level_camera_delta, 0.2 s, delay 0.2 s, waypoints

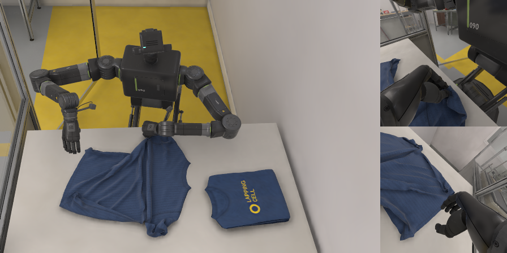R -406 1539 1162, 0 100 0, 16 0 -99, 40, tips 15 19 125, 21 74 126, 4 74 125, -13 75 122, -28 77 110. L -70 1626 1360, 12 87 47, 97 0 -25, 0, tips 15 -37 125, 21 -50 125, 2 -48 125, -12 -47 122, -28 -49 109. Base. Camera 2465, 6 76 65, 100 -8 0

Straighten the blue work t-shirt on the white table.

R500500500500499501499t500500500i500500500m500500500r500500500l500499500 L508501498500497500500t505462481i498521490m503509494r500500500l500499500 B497500487
